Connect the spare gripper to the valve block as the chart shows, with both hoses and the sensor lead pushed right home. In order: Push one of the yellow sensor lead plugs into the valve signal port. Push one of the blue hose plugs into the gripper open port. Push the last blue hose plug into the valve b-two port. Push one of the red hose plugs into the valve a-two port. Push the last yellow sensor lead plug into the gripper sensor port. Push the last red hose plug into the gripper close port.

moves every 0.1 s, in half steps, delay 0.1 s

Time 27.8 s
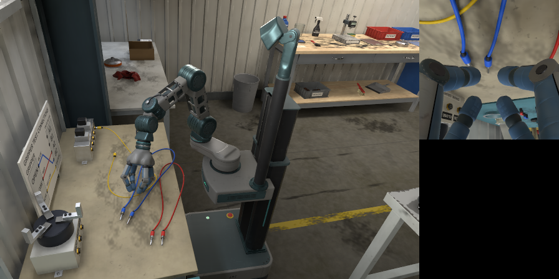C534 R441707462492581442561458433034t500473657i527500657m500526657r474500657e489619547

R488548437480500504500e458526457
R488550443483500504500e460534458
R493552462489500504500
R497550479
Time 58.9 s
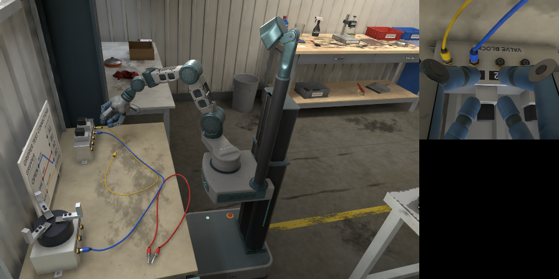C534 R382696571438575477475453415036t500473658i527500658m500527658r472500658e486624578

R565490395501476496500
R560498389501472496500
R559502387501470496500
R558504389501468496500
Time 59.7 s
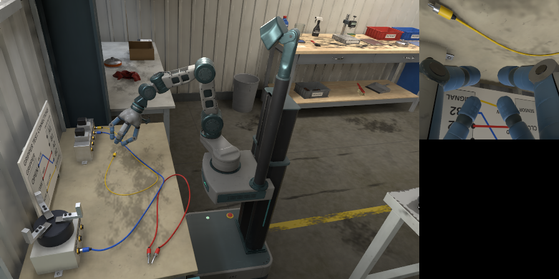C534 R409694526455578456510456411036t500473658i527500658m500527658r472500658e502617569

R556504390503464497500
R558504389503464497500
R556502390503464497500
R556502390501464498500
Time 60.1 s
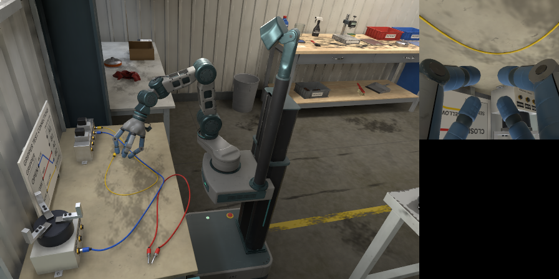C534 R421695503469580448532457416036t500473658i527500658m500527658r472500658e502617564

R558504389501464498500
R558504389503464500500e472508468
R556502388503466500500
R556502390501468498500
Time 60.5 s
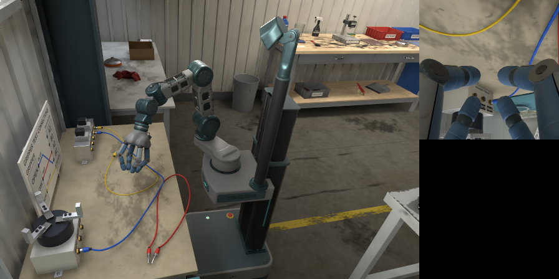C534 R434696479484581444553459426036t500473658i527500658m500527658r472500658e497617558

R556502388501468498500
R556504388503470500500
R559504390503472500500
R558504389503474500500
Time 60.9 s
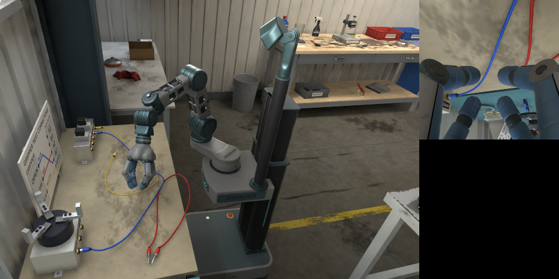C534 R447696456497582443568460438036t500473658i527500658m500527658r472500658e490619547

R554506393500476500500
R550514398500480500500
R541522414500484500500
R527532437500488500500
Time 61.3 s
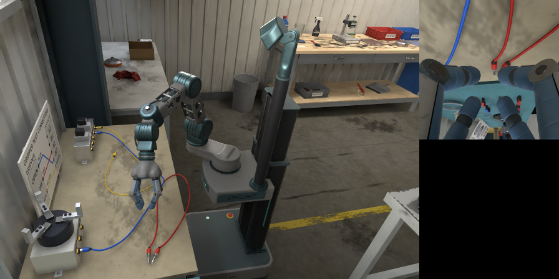C534 R458699434507583445577460450036t500473658i527500658m500527658r472500658e485621532

R514530462
R504516485499498502500
hold
hold
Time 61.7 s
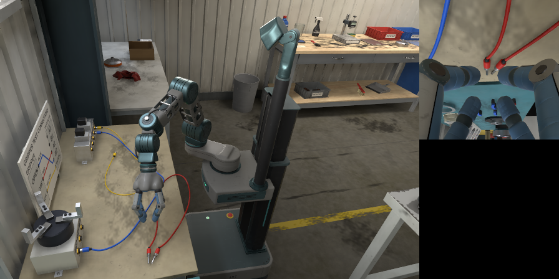C534 R461703427509583445579461453036t500473658i527500658m500527658r472500658e482623523

hold
R501510483496500499500
R501520464493500499500
R500530450488500498500e485524469
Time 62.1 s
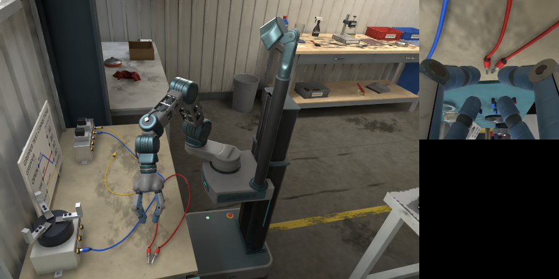C534 R461705425509582444579460454036t500473658i527500658m500527658r472500658e482623522

R501532446484502497500
R503532447483502496500
R503532444484502497500
R500532453487500500500
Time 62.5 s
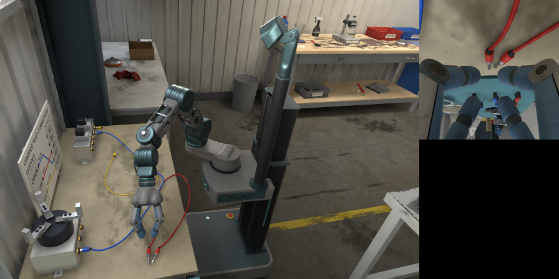C534 R462711413511576436578453458036t500473658i527500658m500527658r472500658e479628515

R500530466490500499500
R501528480
R502526491
R501522498
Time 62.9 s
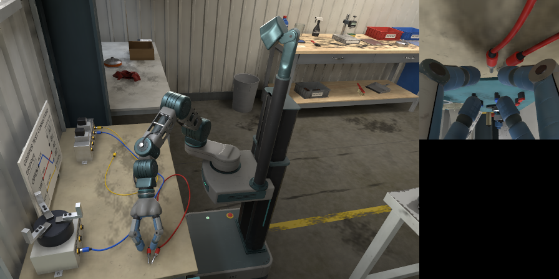C534 R462717407511572432577451461036t500473658i527500658m500527658r472500658e476633508

R502520501
R502518501
R504516501
R504516501
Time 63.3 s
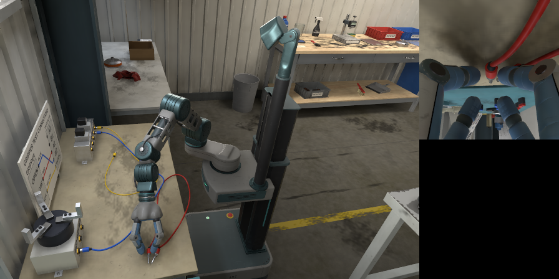C534 R463722407511572432577451460036t500473658i527500658m500527658r472500658e475634507

R504516501
R502514501
R502516501t500499500
R500516500
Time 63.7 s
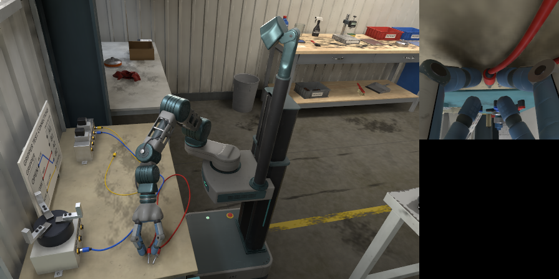C534 R463723407511572431578451461033t500475657i525500657m500527658r472500658e475635506

R502514501t500496501i504500501
Rt500495502i505500502
Rt500494502i506500502
Ri507500503
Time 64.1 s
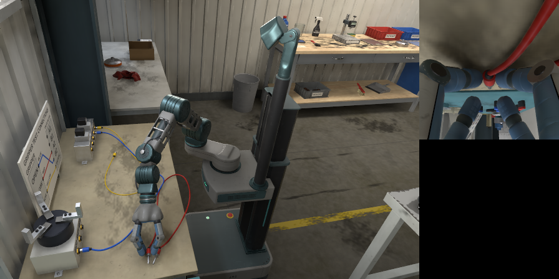C534 R463724407511572431578451461032t500476656i523500656m500527658r472500658e475635506

Rt500493503i508500503
Rt500507502i493500502m500487500r513500500
Rt500508502i492500502
Ri494500501m500487499r514500499
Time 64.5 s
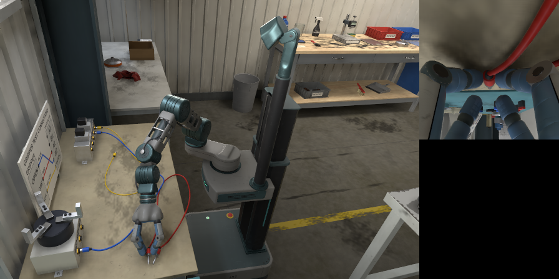C534 R463724407511572431578451461023t500480657i521500657m500522658r478500658e475635506

Rt500503497i493500496m500493495r508500495
Rt500511492i482500488m500485489r515500489
Rt500517488i473500481m500479483r520500483
R500498500t500516490i475500484m500482487r517500487
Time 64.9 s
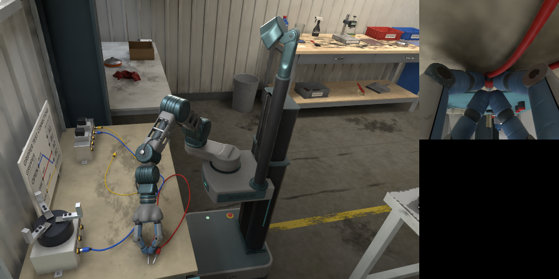C534 R463724407511572431578451461010t500481656i519500656m500510653r490500653e475636506

R500476500m500485489r515500489
R500444500500504500500t500512493i479500488m500488492r512500492
R499418504500510500500t500507497i488500494m500496498r504500498
R491402513500516500500t500505498i490500495m500498499r501500499
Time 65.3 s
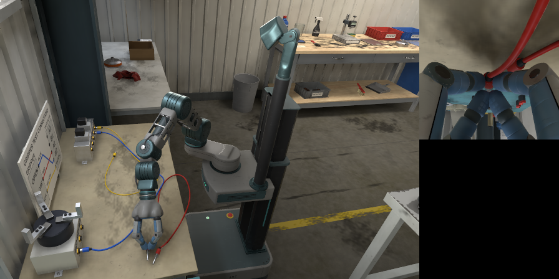C534 R463717407509572431577451459009t500481655i518500656m500509652r491500652e476633508

R474394528500524500500r502500499
R453404549500530500500t500508496i486500492m500494496r506500496
R435426568500532500500t500511495i483500491m500491495r509500495
R424448577500534500500t500512494i481500489m500489493r511500493
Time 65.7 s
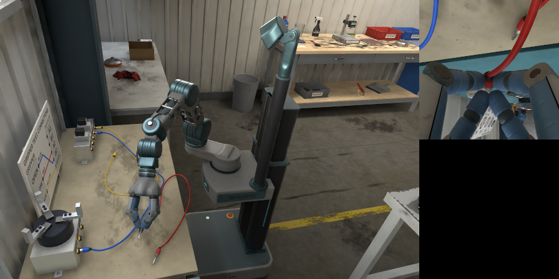C534 R456696414497572431568451446011t500481656i519500656m500510652r489500652e483624519

R419464583500538500500t500514492i478500487m500486491r513500491
R422474583500538500500t500515492i476500485m500484490r516500490
R424478583500538500500r515500490
R427482583500538500500m500485490
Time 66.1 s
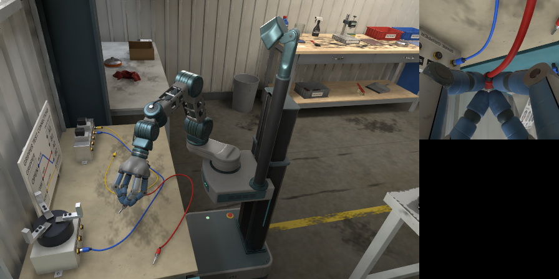C534 R439689432479571433551450430009t500482655i518500655m500509652r491500651e486620533

R433484585502540501500t500513494i479500488m500488492r512500493
R439486587503540500500t500514492i476500485m500485490r515500490
R446490588501538498500t500513493i479500487m500488492r512500492
R449494594500538500500t500515492i476500485m500485490r515500490
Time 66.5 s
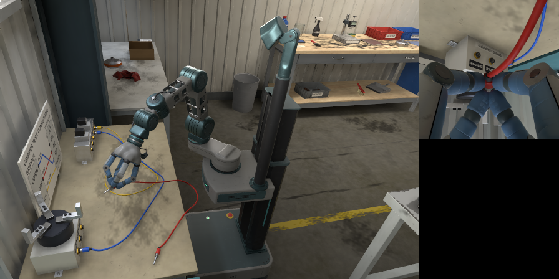C534 R424686450461572442529450418009t500481655i518500655m500509652r491500652e491618542

R456496599502538501500t500512494i479500488m500488492r512500492
R459498601502538501500t500513493i477500486m500486491r514500491
R459500604500540500500t500514492i476500485m500485490r515500490
R458500608500540500500t500512494i479500488m500488492r512500493
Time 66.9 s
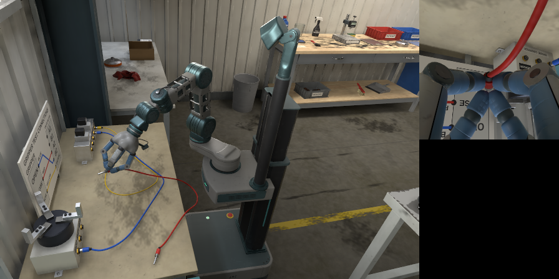C534 R414685471447571455506450414009t500481655i518500655m500509652r491500652e495617550

R457500613501538498500t500514493i477500486m500486491r514500491
R455502614503536500500i476500485m500485490r515500490
R457504618502534501500t500510496i483499491m500492495r508500495
R463508618500528500500t500507497i487499493m500496497r505500497
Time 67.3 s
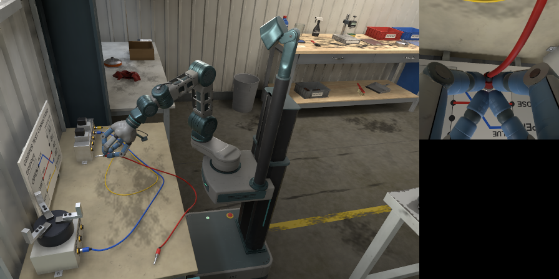C534 R404685495437572471483450415009t500481655i518500655m500509652r491500652e499616555

R470514622500526500500t500504499i491499496m500499500r501500500
R477522622501520498500t500505498i491499496r501500500e514506530
R484528620m500498499
R492532624i491499495
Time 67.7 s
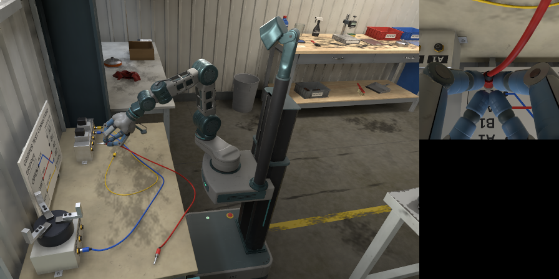C534 R398689521433572482469451419012t500480656i519500656m500511653r489500653e502616561

R494536621i491499495
R497538621i491499495
R499538622i491499495
R488542616i491499496
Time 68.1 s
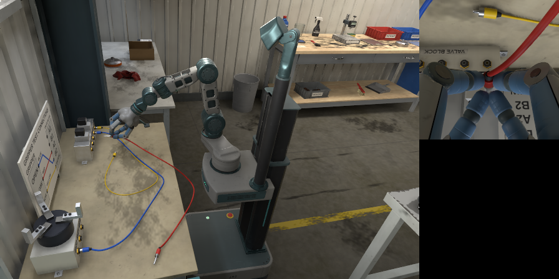C534 R397696547433572482469451419012t500480656i519500656m500511653r489500653e504617568

R469550608
R450554581
R436554545t500507497i489500495m500496498r504500498
R434546512t500509496i486500493m500493496r507500496
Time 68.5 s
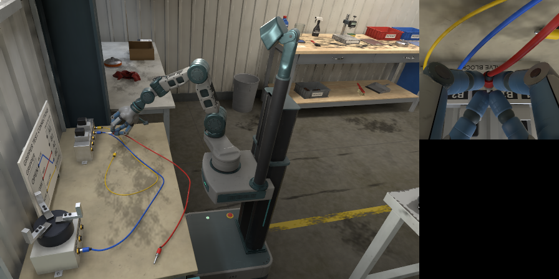C534 R389707567433572482469451419012t500480656i519500656m500511653r489500653e495621575

R444534495t500511494i483500491m500491494r509500494
R465518491t500513494i481500490m500488493r511500493
R485506493t500515492i477500487m500485491r514500491
Rt500510496i485500493m500493497r507500497
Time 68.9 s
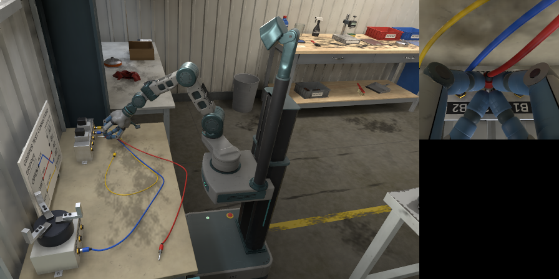C534 R379713566433572482469451419009t500481656i518500655m500509652r490500652e483626575

R500500497500500503500t500506498i491500496m500499500r502500500
Rm500498499
R500500500500500500500t500507497i489500495
Rm500496498r504500498
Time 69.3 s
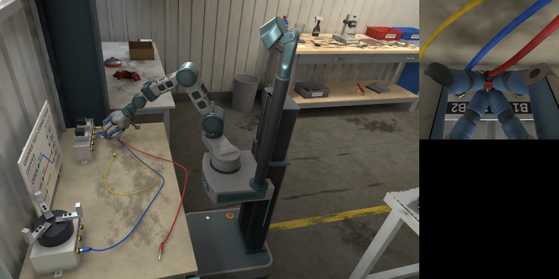C534 R379713566433572482469451419011t500480656i519500656m500511653r489500653e482626575

hold
hold
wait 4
R494502498502496494500
R490502497503494490500
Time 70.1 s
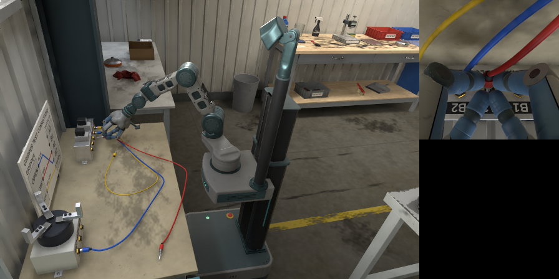C534 R379713566433572482469451419011t500480656i519500656m500511653r489500653e482626575

R487500497502496491500
R490500497
R490500497
R488500498
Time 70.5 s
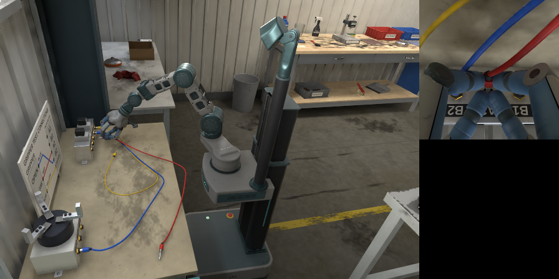C534 R377714565437576481469454417011t500480656i519500656m500511653r489500653e479627574

R488500498
R490500497
R490500497
R490500497
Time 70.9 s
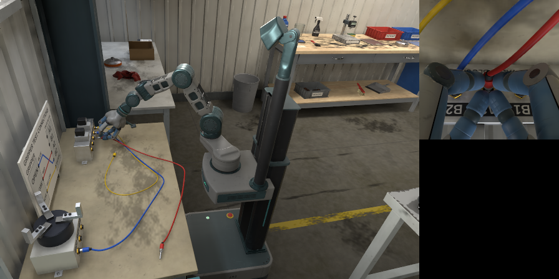C534 R375714564437576481469454417011t500480656i519500656m500511653r489500653e478628574

R493500499
hold
Rt500510496i486500493m500493496r507500496
Rt500512494i483500491m500490494r510500494
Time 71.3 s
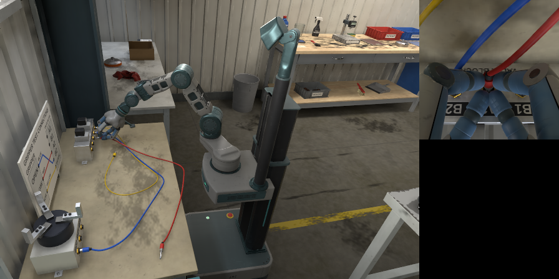C534 R374714564437576482468454417011t500480656i519500656m500511653r489500653e477629574

Rt500513494i480500490m500488493r512500493
R494500498t500520489i470500481m500478485r522500485
R487500497t500527483i461500471m500470476r530500476
R481500494i461500470m500470475r530500475
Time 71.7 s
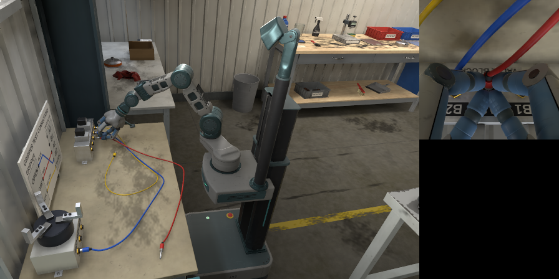C534 R373714564438576482468454417008t500482656i517500656m500509652r491500652e476629574

R475500492
R472500492t500526483
R474498494
R468500491
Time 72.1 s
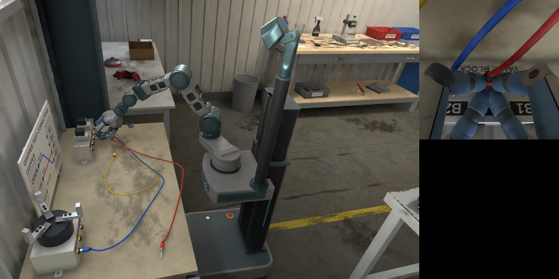C534 R371714564438576482468454417007t500483655i517500655m500508652r491500652e474630573

R464500490
R461500490
R474500494
hold
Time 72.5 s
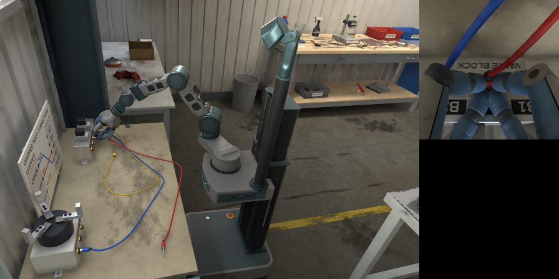C534 R368713563438577482468454417005t500484654i515500654m500508652r491500652e472631573

hold
R483504496
R488504498
R491504498
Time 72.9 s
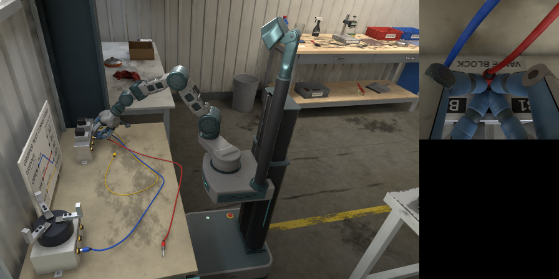C534 R368713563439577482468454417005t500484654i515500655m500508652r491500652e471631572

hold
R490504497
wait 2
R494504498e503508505
R500504500
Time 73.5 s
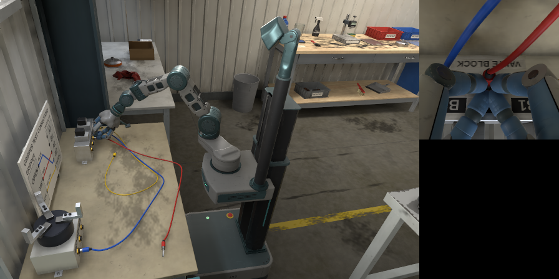C534 R368713563438576482468454417005t500484654i515500655m500508652r491500652e472630572

R503504500
R504504501
hold
hold
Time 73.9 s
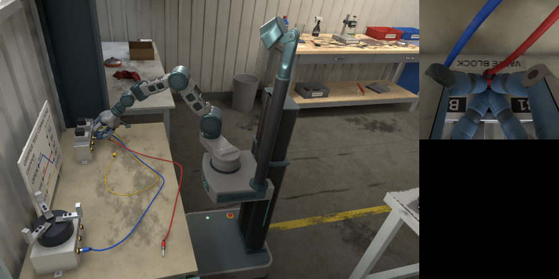C534 R368713563437575482469454417005t500484654i515500655m500508652r491500652e473631573

R504504501t500521487i467500475m500474479r526500479
Rt500509495i483500489m500490493r510500493
Rt500494501i503500500m500511503r490500503
Rt500489503i512500503m500519505r482500505
Rt500488504i514500503m500517505
Rt500489503i514500503
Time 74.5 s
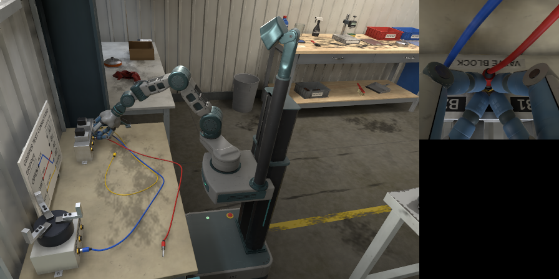C534 R368713563437575481469453417017t500480655i518500655m500516654r484500654e473631573

Ri508500502r494500502
Rt500497501i501500501m500504502r494500502
Ri497500500m500505502r494500502
Rr493500503
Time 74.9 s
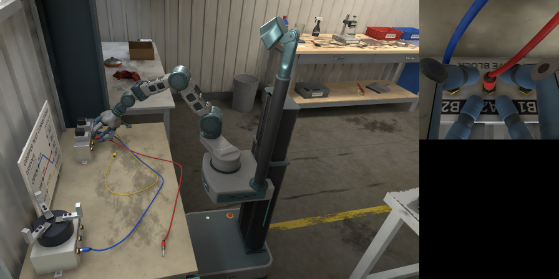C534 R369714563437576481469454417034t500471658i529500658m500524657r476500656e473631574

R500500500m500506501r493500502
Rt500499501m500506502r492500503
R500496500t500499500m500506502
R500492500t500499500r492500503
R507484501t500500499m500505502r492500503
R517470504r492500502
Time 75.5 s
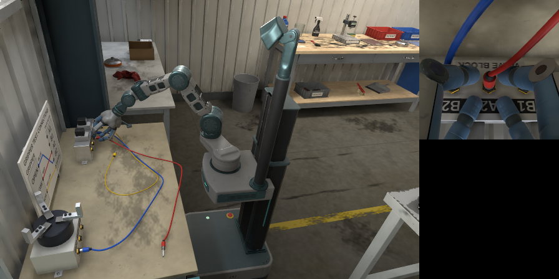C534 R370713563437576481469454417037t500472658i527500658m500527657r474500657e474630574

R533454504500502500500t500501500m500501500
R548438502500510500500t500501500m500498499r502500499
R554438488500524497500m500497499r505500498
R550450475501542496500
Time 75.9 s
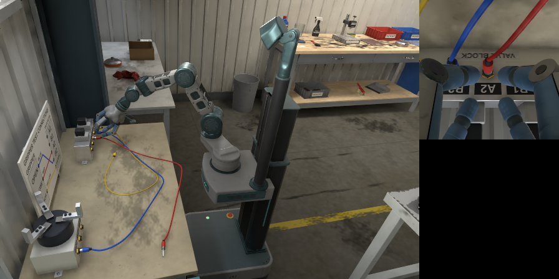C534 R376704564436575483466454418039t500472658i527500658m500530658r467500659e483625573

R542470462501552496500r503500499
R535484456501558496500
R528494455500560494500r501500500
R522500453500560494500
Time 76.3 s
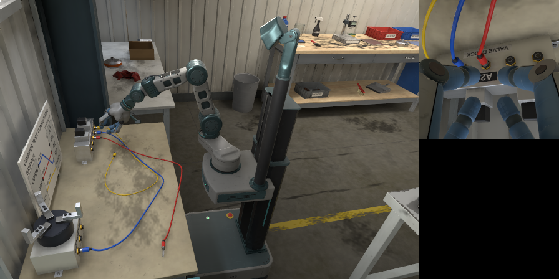C534 R385696558436577505440454434036t500472658i527500658m500528658r472500658e493619564

R519506453500560494500
R516508453501560496500
R513510454501560496500
R512512455498560496500
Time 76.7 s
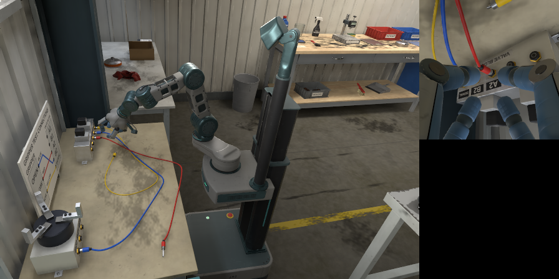C534 R390697550446579529417456466036t500472658i527500658m500528658r473500658e486619551

R513512454498560496500
R513512454498560496500
R514514449500560497500
R514516449498560499500
